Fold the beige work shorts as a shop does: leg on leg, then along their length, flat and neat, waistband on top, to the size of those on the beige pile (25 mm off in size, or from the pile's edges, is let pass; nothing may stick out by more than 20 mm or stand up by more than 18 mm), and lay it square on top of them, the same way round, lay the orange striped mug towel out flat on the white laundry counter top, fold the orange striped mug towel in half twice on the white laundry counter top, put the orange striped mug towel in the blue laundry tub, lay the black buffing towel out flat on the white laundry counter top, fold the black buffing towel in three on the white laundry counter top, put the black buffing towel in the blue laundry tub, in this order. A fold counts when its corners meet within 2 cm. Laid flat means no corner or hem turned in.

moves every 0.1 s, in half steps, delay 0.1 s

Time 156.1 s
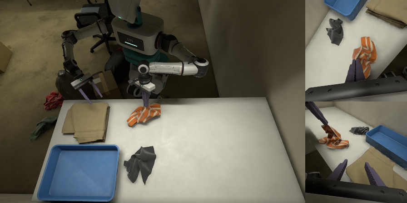C562 R393725377545571445422500437069e339685484 L476722364497592461430526567002e553667392

L497444492494504505500
L496444491494502505500
L496444491494504505500
L495444494495504506500e504480509
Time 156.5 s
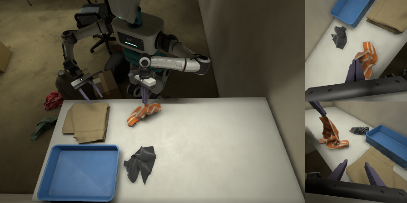C562 R393725377545571445422500437069e339685484 L475709362492590457431526567002e554665393

L495444494495504506500
L494444492495504506500
L496444491494502505500
L497444492494502505500
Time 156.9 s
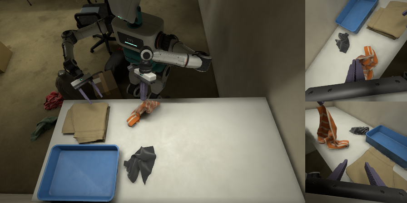C562 R393725377545571445422500437069e339685484 L474697360486588454432525568002e555661395

L495444494494504505500
L494444492495504506500
L494444492495502506500
L494444492494502505500
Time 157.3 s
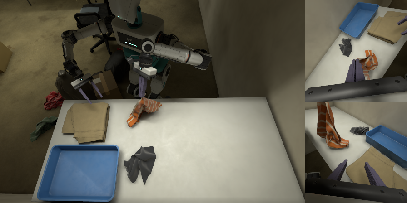C562 R393725377545571445422500437069e339685484 L473684359482585450432526569002e554658396

L494442492494502505500e492478506
L494444492495502506500e493476508
L493444490495502506500
L493446490494504505500
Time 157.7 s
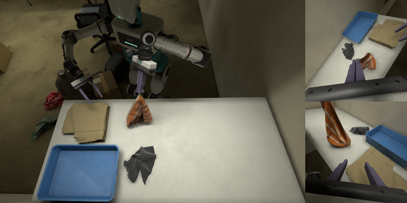C562 R393725377545571445422500437069e339685484 L472671357477582447432526569002e552653397

L494456495495502504500
L496468495495502504500
L499484498
hold
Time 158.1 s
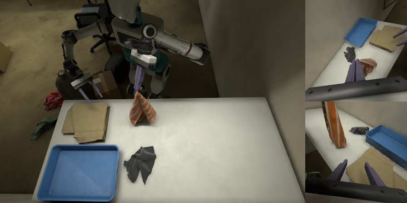C562 R393725377545571445422500437069e339685484 L470661355474579445433526569002e550650397

L500500500
hold
hold
hold
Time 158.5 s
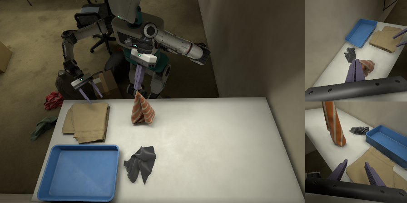C562 R393725377545571445422500437069e339685484 L471661355473579444433526569002e550650397

hold
hold
hold
hold
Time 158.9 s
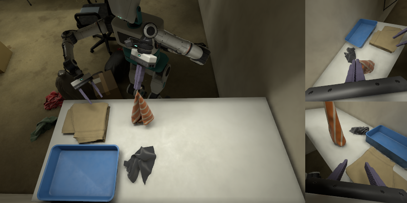C562 R393725377545571445422500437069e339685484 L471661355473579444433526569002e550650397

hold
hold
hold
hold
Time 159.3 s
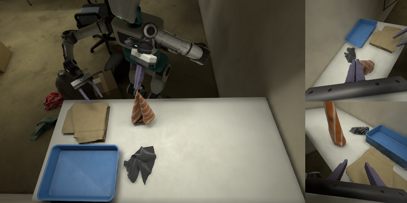C562 R393725377545571445422500437069e339685484 L471661355474579445433526569002e550650397

hold
hold
hold
hold
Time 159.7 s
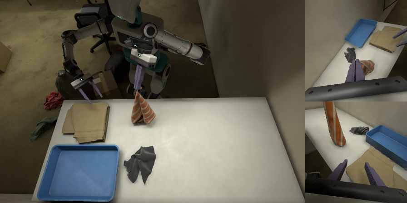C562 R393725377545571445422500437069e339685484 L470661355474579445433526569002e550650397

hold
hold
hold
hold
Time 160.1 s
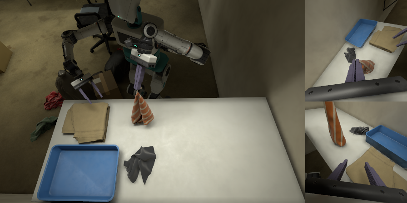C562 R393725377545571445422500437069e339685484 L471661355474579445433526569002e550650397

hold
hold
hold
hold
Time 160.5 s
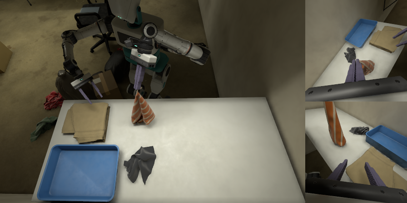C562 R393725377545571445422500437069e339685484 L471661355474579445433526569002e550650397

hold
hold
hold
hold
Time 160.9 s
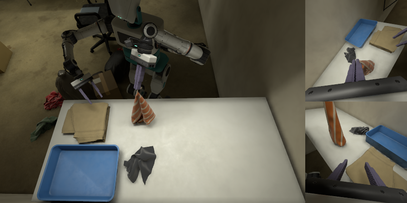C562 R393725377545571445422500437069e339685484 L471661355474579445433526569002e550650397

hold
hold
hold
hold
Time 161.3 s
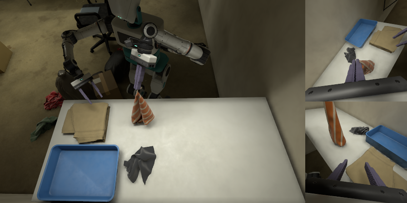C562 R393725377545571445422500437069e339685484 L471661355474579445433526569002e550650397

R504500502498500497500 L499494498502496503500
R508502504495502496500 L500486497503492508500
R510504507495506496500 L499478496504486512500
R516504508494508495497 L499472496505482516500
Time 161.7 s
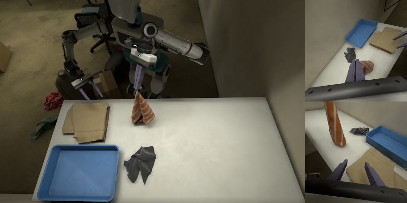C562 R394725377545569444422500438069e339686485 L470660355473579445430523568002e550650397

R516504508491508494500 L499470496506482518500
R517504510490506493500 L499470496505482516500
R517504510490506493500 L499472496503482518500
R519504508492506493497 L501474494503480518500
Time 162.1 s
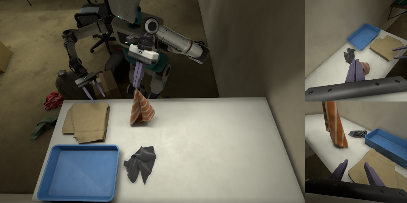C562 R397726378544564438419500442066e337688490 L470654354471578445421513559002e548648397

R519504508492506493500 L502476493505480516500
R518502507491508494500 L500478493505482516500
R518502504491508494500 L499480496505482516500
R519504506492506493497 L501482494506482518500
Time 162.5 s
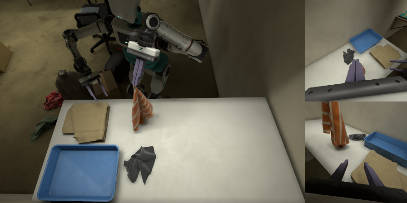C562 R401726380543557430415500447063e336690493 L470648353469576443411498546002e547646398

R519504506492506493500 L501486494506482518500
R520504503491506494500 L499490496505482516500
R520504503492504496500 L499490496505482516500
R521504504495504496497 L499492496508482517500
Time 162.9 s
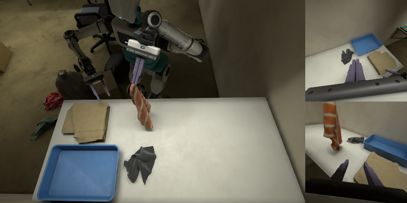C562 R406727381542550425413500451060e336693495 L470645352468575442407485532002e547645398

R521504504496504498500 L499494496510482517500e501494504
R520504503496504498500 L499494496510482517500
R520504503494502499500 L501494494508482517500
R520506503494502499500 L501494494508484517500
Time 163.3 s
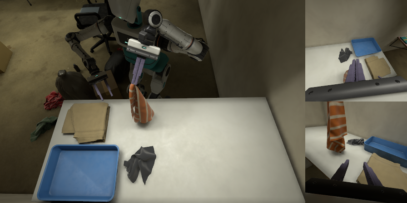C562 R410728382541546421411500454057e337698494 L470643351466574442406471518002e547645399

R521504502495504496500 L500494497509484516500
R521504502495504496497e506522495 L500496497510482517500
R520504503496504498500 L499496496508482517500
R520504503496504498500 L501496494508482517500
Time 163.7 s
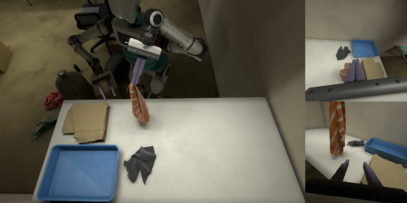C562 R415729382540542419410500456057e338703494 L470642350464574443409458503002e547645399

R521504502493502498500 L501494494509484516500
R522506503494502499500 L499496496510484517500
R515502504496504498500 L499498498507486512500
R507500500499502498500
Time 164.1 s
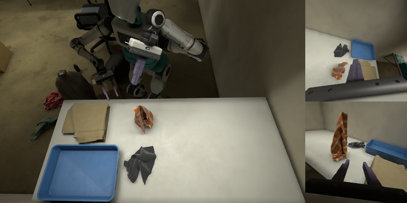C562 R419730383539539416409500458054e340709492 L470641349463573443415449490000e547645399

R502502499500500500497
R500500500
hold
R500500500
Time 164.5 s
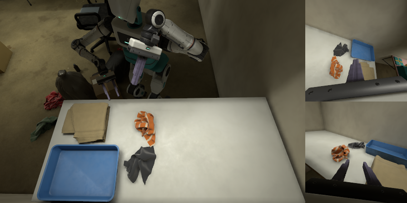C562 R420730383538538416409500459052e341711492 L470641348463573443417446485000e547645399

hold
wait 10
R490494500505496504496 L491514502499504498510
R477488500510492507500 L481530502496508495513
R463484498516486511500 L470548503496512491500
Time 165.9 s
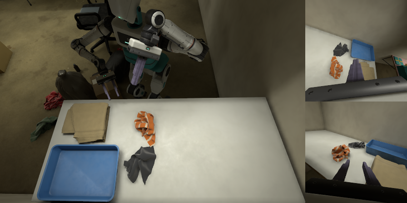C562 R420730383538540417409499458051e340709492 L470642349462573443417446486000e547646398

R452478499521482514506 L460560507493516488521
R443474500524482515500 L457564510493518488500
R442476503524482515509 L457562512493520488509
R444480505524482515500 L456562515493520488500
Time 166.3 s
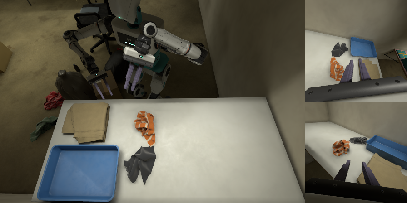C562 R409725383543555428415497448047e336689492 L462654350462573443412453498021e547650396

R442484506522480513512 L456562518493518488508
R440488507521480514500 L454560519493518488500
R439494508522480516500 L454558519493518488504e483504490
R436500508519480518500 L455556524496518488500
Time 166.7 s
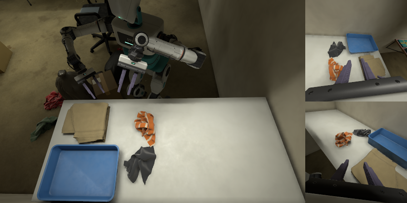C562 R396721384545570445424499435059e337682490 L452668354461574445408462514038e544653393

R433504510516480521500 L456554525496516488503
R428504517514482522500 L454556529496514488500
R427504522514482522500 L454556535499514488503
R424506529512480523500e505478494 L454554539499514488500
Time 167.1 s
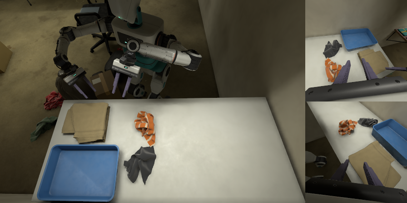C562 R381722387541583462435497424059e339679486 L442680360462575446408472526045e539653390

R422506533512480523500e503480498 L454552542496514488500
R417504539512480523500e501484502 L453552548496514488500
R416506545512480523500e500482507 L452552553499514488505
R414508549512480523500 L452552556499514488500
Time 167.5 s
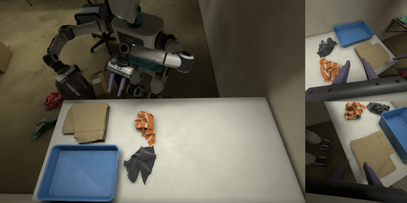C562 R364722395532592476448495415059e339675485 L431692369464578449409481536048e528653388

R414506552512480523500 L453548560497512490503
R412506556512480523500 L452548563496514488500e431488501
R409506563512482523500 L452548566496514488503
R406508565512482523500 L451546569499514488500
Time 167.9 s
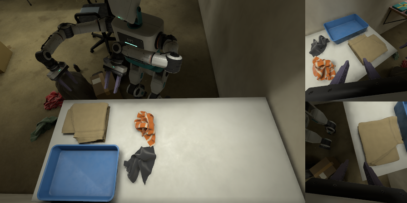C562 R345724407518598489463496407059e339672488 L421704382466580450412491546056e513652387

R409508563512480523500 L453546570499514488500
R427506552510484520500e492492523 L461536559498510491500
R447504540508490514500e496490521 L474524542498508494500
R472502519503494508500 L487512522
